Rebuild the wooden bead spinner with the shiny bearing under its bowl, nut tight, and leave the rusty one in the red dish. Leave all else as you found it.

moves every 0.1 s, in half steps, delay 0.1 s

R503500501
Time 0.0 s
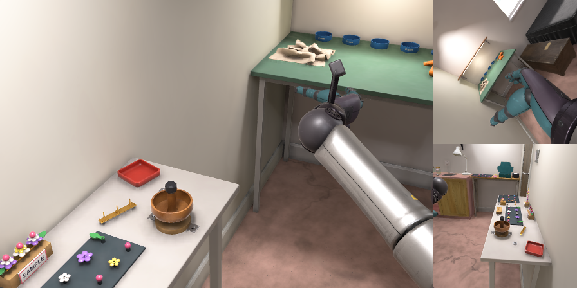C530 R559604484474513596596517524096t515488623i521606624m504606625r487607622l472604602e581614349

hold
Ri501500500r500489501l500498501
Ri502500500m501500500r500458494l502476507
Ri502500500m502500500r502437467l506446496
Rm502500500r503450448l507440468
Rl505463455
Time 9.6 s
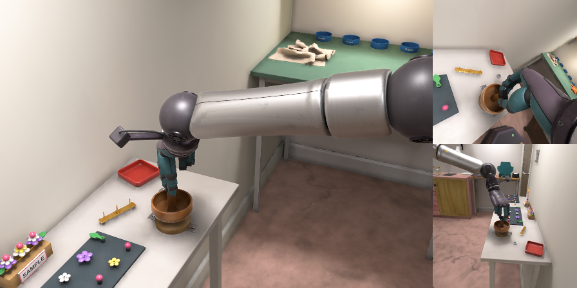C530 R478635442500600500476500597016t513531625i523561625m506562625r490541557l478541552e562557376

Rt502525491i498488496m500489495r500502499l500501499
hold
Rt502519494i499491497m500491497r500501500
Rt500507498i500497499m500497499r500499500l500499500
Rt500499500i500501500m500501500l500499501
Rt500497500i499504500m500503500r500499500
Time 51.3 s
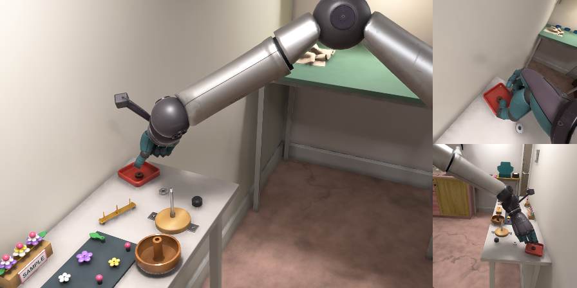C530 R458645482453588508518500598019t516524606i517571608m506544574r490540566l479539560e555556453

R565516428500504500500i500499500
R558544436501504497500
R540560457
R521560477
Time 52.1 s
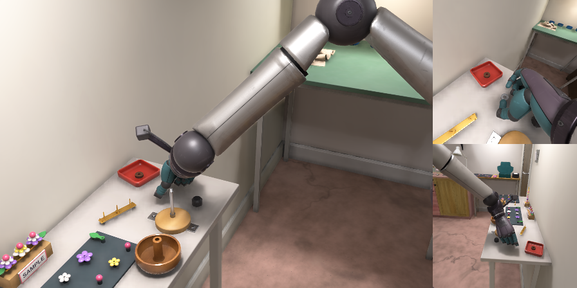C530 R470655468455589510521500598018t516524606i517570608m506544574r490540566l479539560e555552447

hold
R503510501
R503522501
R503526501
R500522500
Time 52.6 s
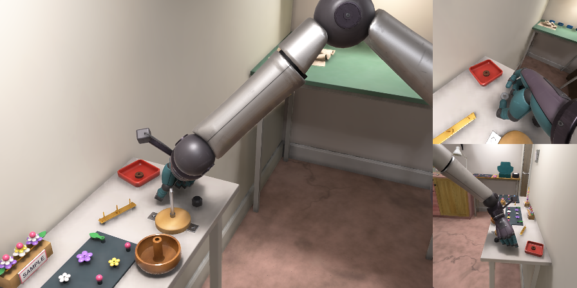C530 R470657468455589510521500598018t516524606i517570608m506544574r490540566l479539560e555553447

hold
R502506499
hold
Rt501499501
hold
Rt501504500i501495500
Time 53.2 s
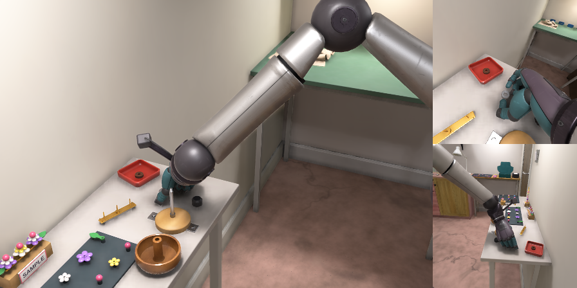C530 R470660468454588510521500598018t517524606i517570607m506544574r490540566l479539560e554555447

hold
Rt500504500i500495500
Rt500503500i500495500
hold
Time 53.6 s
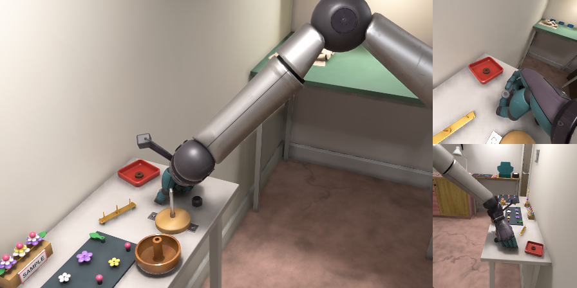C530 R470660468454589510521500598012t518527606i518565607m506544574r490540566l479539560e554555447

R503500501t500502500i501495500
Rt500503500i501495500
Rt499500500i500500501
Rt499501499i500499499m500500499r500500499l500500499
Rt499504498i500497497m500500497r500500497l500500498
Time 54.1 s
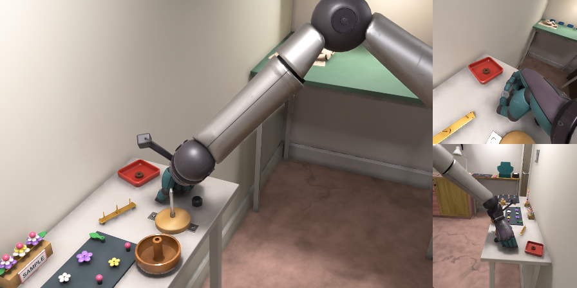C530 R470660468455589510521500598008t518529606i518561608m506544574r490540566l479539560e554555447

Rt500505498i501495497l500500497
Rm500500497r500500497
Rt500505498i501493497m500500497r500500497l501500497
Rm500500497r500500497
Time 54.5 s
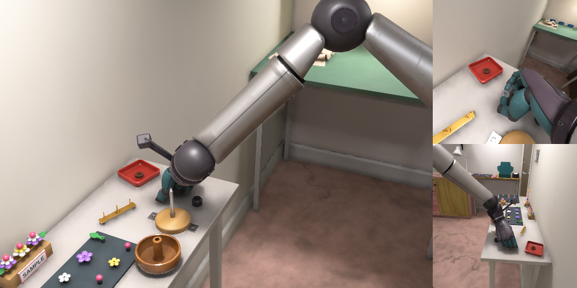C530 R470660468455589510521500598007t518531606i518562607m506544571r490540563l479539557e554555447

Rm500500497r500500497l501501498
Rm500500497r500500497l500500498
hold
Rm500500497r499501498l500501498
R501498502
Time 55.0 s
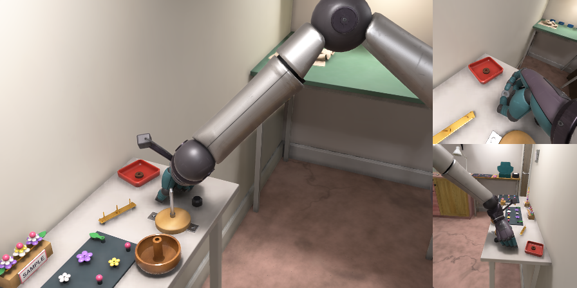C530 R470660468455589510521500598007t518531606i518562608m506544566r491540559l479539553e554555447

R501490502
R501478502i501493497m500501498r500501498l500501499
R502456499t500503498i501494498
R502434499t500501499i501496499m500501500r500502499
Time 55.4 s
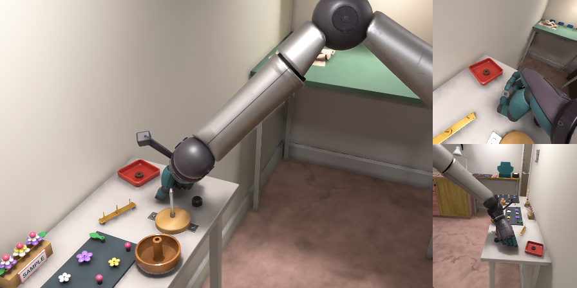C530 R470658468455589510521500598007t518531607i518562608m506545563r490541557l479541552e554554447

R504404495m500500502r500501501l500500501
R507386487t499501499m500499503r500500502l500500502
R516394455498496501500
R525420420498494501500
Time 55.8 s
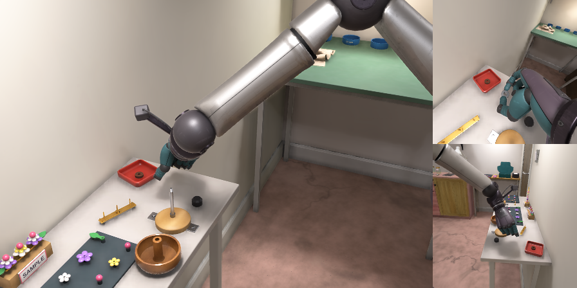C530 R470641467454588510521500598007t518531607i518562608m506544565r490542558l478541553e559546447

R532456391500492500500
R533482386500492500500
R529504404500492500500
R521514434
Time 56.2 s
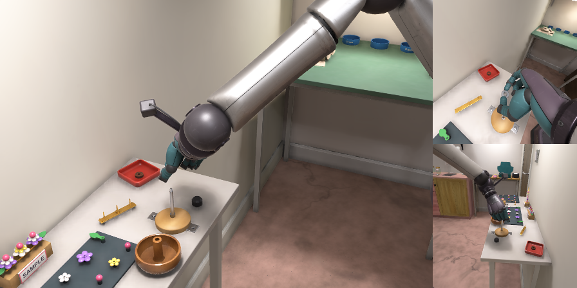C530 R475634449454588507516500599007t518531607i518562608m506544566r490542558l478541553e564538441

R512512464
R505508484500498500500
hold
hold
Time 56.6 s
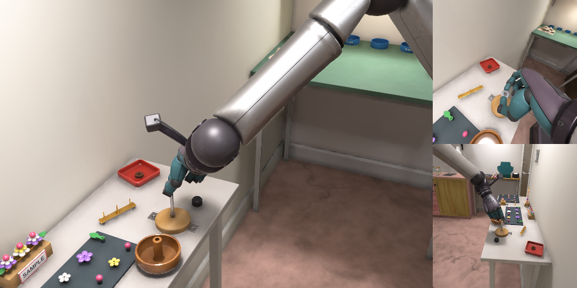C530 R477636442454588507514500599007t518531606i518562608m506544566r490542558l478541553e564537438

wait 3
R504504503
R505510502
R505516502
R503516501
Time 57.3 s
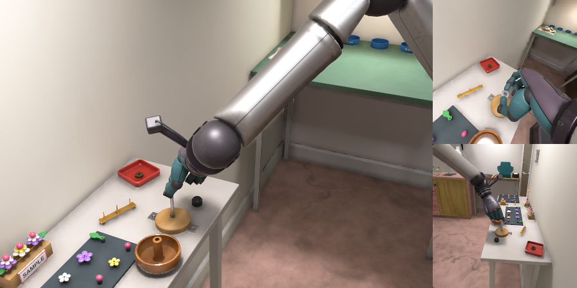C530 R478637442454588506514500599007t518531606i518562608m506544566r490542558l478541553e563537438

R503520501
R503526501
R503538501
R503548501t500501499m500500501r500500501l501499501
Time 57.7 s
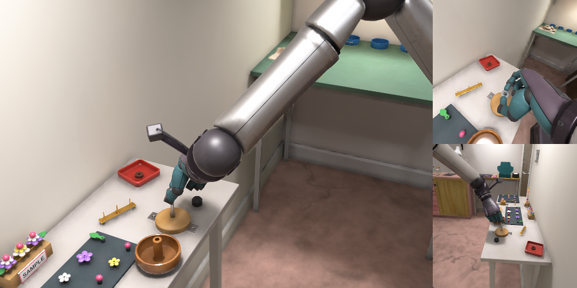C530 R478641442454588506514500599007t518530607i518562608m506544566r490542558l478541553e562539438

R502552499
R502550499
R501540502
R501528502
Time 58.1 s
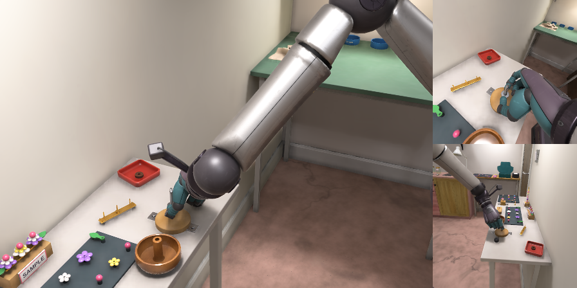C530 R478650442454588506514500599007t518530606i518562608m506544567r490542559l479540554e558544437

R503516501
hold
hold
hold
